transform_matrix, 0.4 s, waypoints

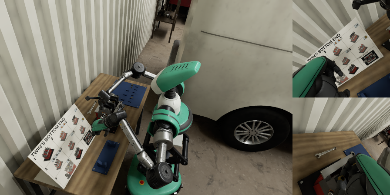R 512 44 180, 0 -1 -100, 49 -87 1, 3, tips 18 33 107, 18 58 108, 6 45 63, -10 43 56, -22 42 51. L 380 340 281, 0 1 -100, -100 1 0, 22, tips 15 -21 124, 15 -72 125, 6 -43 74, -10 -40 66, -21 -39 60. Base. Camera 96 935 1112, 9 -77 -63, -96 -23 14
right matrix: 0.873 0.488 0.002 0.512 0.488 -0.873 -0.006 0.044 -0.001 0.006 -1.000 0.180; gripper: 0.003; thumb: 0.018 0.033 0.107; index: 0.018 0.058 0.108; middle: 0.006 0.045 0.063; ring: -0.010 0.043 0.056; little: -0.022 0.042 0.051
left matrix: -0.012 -1.000 -0.004 0.380 -1.000 0.012 0.007 0.340 -0.007 0.004 -1.000 0.281; gripper: 0.022; thumb: 0.015 -0.021 0.124; index: 0.015 -0.072 0.125; middle: 0.006 -0.043 0.074; ring: -0.010 -0.040 0.066; little: -0.021 -0.039 0.060
base: 0.000 0.000 0.000

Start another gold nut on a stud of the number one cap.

right matrix: 0.712 0.702 -0.001 0.514 0.702 -0.712 -0.003 0.043 -0.003 0.002 -1.000 0.182; gripper: 0.009; thumb: 0.018 0.029 0.108; index: 0.017 0.062 0.108; little: -0.022 0.041 0.051
left matrix: -0.012 -1.000 -0.005 0.381 -1.000 0.012 0.007 0.340 -0.007 0.005 -1.000 0.282; index: 0.015 -0.073 0.125; middle: 0.006 -0.044 0.073
